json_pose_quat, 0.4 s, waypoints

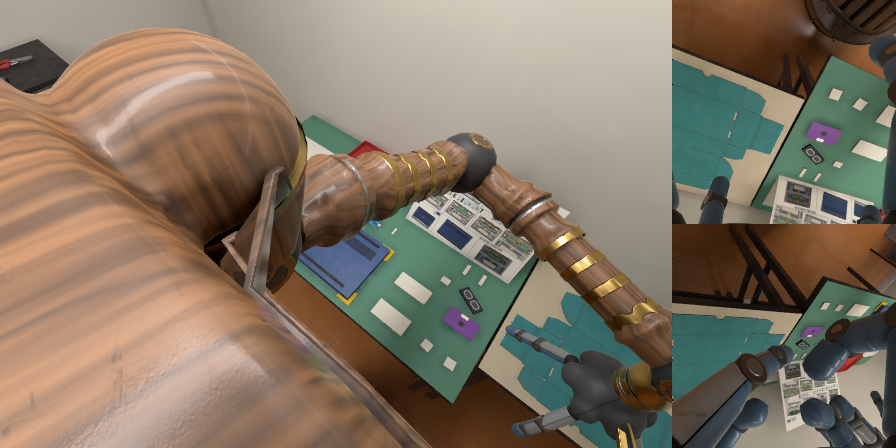R 438 -379 265, 8 57 -82, 12 81 58, 15, tips 0 0 179, 34 0 132, 0 35 132, -34 0 132. L 473 -155 300, 0 0 -100, -99 14 0, 195, tips 0 110 179, 146 0 158, 0 -110 179, -146 0 158. Base. Head 55 56. Camera 77 51 1009, 32 46 -83, 82 -57 -1
{"right": {"position": [0.438, -0.379, 0.265], "rotation": [0.020, 0.068, 0.951, 0.302], "gripper": 0.015, "thumb": [0.000, 0.000, 0.179], "index": [0.034, 0.000, 0.132], "middle": [0.000, 0.035, 0.132], "ring": [-0.034, 0.000, 0.132]}, "left": {"position": [0.473, -0.155, 0.300], "rotation": [0.002, -0.654, 0.756, -0.001], "gripper": 0.195, "thumb": [0.000, 0.110, 0.179], "index": [0.146, 0.000, 0.158], "middle": [0.000, -0.110, 0.179], "ring": [-0.146, 0.000, 0.158]}, "base": [0.000, 0.000, 0.000], "head": [0.963, 0.979]}

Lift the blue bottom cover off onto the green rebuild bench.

{"right": {"position": [0.438, -0.380, 0.265], "thumb": [0.000, 0.000, 0.178], "ring": [-0.035, 0.000, 0.132]}, "left": {"position": [0.473, -0.156, 0.300], "rotation": [0.001, -0.654, 0.756, -0.001]}, "base": [-0.006, 0.104, 0.078]}
